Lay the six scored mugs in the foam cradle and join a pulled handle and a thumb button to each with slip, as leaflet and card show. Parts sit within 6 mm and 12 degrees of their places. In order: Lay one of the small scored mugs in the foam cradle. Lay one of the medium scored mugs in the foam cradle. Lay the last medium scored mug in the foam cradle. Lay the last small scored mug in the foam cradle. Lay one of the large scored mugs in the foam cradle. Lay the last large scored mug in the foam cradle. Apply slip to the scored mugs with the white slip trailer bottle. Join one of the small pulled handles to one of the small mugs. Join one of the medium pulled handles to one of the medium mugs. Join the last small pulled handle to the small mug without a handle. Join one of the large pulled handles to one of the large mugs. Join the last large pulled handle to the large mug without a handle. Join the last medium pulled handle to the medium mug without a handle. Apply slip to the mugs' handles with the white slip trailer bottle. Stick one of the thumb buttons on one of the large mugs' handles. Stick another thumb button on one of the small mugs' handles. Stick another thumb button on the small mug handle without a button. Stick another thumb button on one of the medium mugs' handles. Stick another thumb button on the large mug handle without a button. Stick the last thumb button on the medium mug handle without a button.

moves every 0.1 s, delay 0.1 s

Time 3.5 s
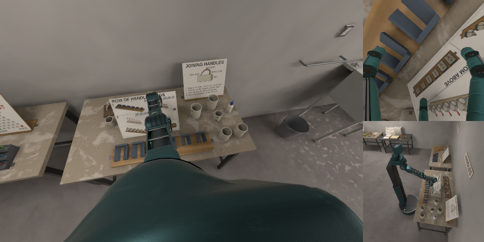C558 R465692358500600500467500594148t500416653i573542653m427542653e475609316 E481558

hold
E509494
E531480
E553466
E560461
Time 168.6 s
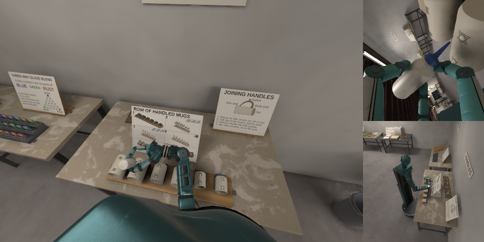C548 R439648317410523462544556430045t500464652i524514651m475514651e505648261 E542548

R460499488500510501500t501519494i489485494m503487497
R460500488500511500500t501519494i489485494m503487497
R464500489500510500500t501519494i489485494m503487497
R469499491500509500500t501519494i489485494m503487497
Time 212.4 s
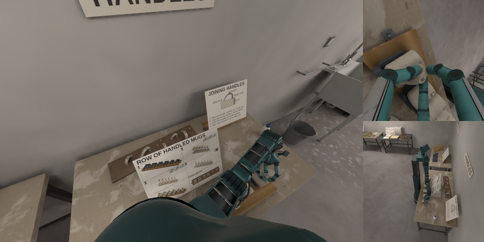C548 R605666308510581442453453426013t500485652i513507653m488507652e541622286 E476548

hold
hold
Rm498501500
Rt500499500
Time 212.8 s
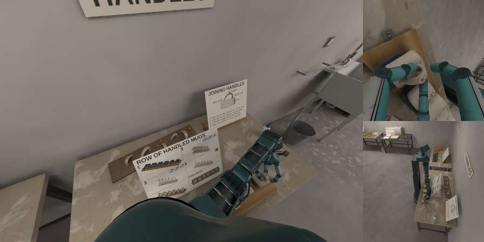C548 R605666308510581442453453426032t500475653i521512652m479512653e542622286 E476548

hold
R501500500
R501499500
R502498500
R502495501
R500491501
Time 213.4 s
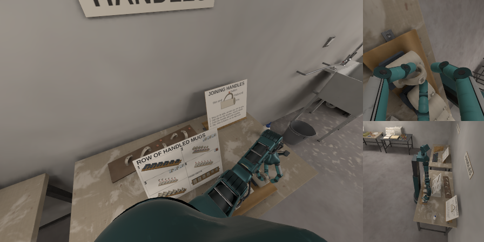C548 R605666308510581442453453426033t500475652i521512652m478512653e542622286 E476548

R498485500
R496482500
R492479502
R487476503
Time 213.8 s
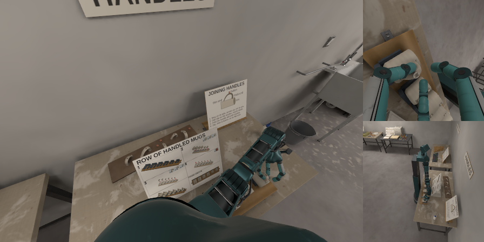C548 R605660308510581442453453425033t500475653i521512652m478512653e542621287 E476548

R488481502
R494492501
R499498500
hold
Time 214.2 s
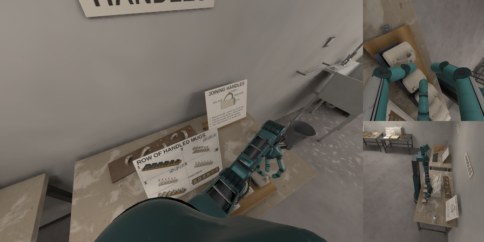C548 R601653309510581442453453425033t500475653i521512652m478512653e541621288 E476548

hold
R500498500
R500491500e500491500
R500483500e500483499
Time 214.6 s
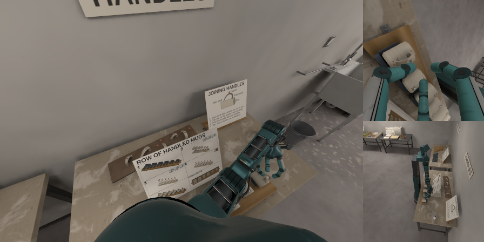C548 R601652309510581442453453426033t500475653i521512652m478512653e541621288 E476548

R500477500e500479500
R499476499e501479500
R500477500e501479500
R500481500e500480500
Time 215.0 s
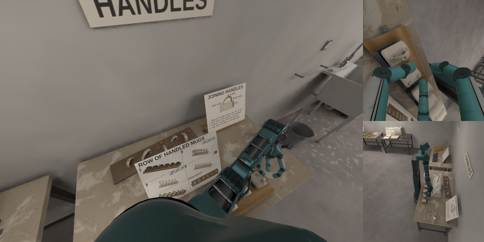C548 R601651309510581442453453426033t500475653i521512652m478512653e541620288 E476548

R500486500e499482499
Re499490498
hold
hold
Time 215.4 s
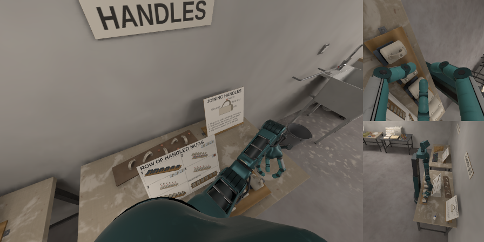C548 R601653309510581442453453426033t500475653i521512652m478512653e541621288 E476548

hold
hold
R496497507498495502500t500498500i502501500m498501500
R491495516495490504500
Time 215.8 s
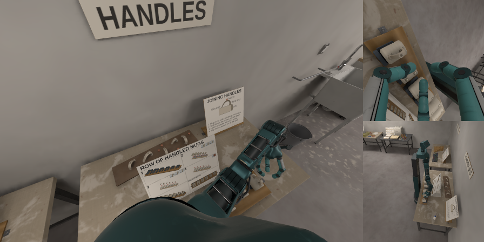C548 R601653309510581442454452425033t500475653i522512652m478512653e541621288 E476548

R487493524492485506500
R484492529490481507500
R480491533488477507500
R478491534488475507500
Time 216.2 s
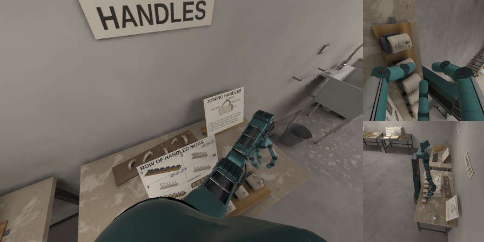C548 R595649320519574435478439424037t500473653i523513653m477513653e539616295 E476548

R478492532488475508500
R477493530488475508500
R477494530488474507500
R476496530488474506500
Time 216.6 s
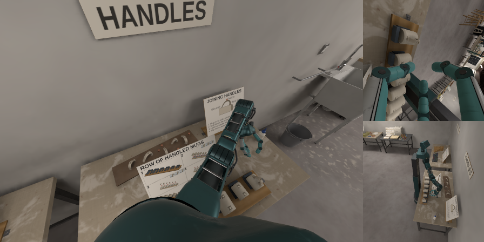C548 R585646334537564433514425436037t500473653i523513653m477513653e533609306 E476548

R476498529489474506500
R475499528489474506500
R474501527489474506500
R473502526489474506500
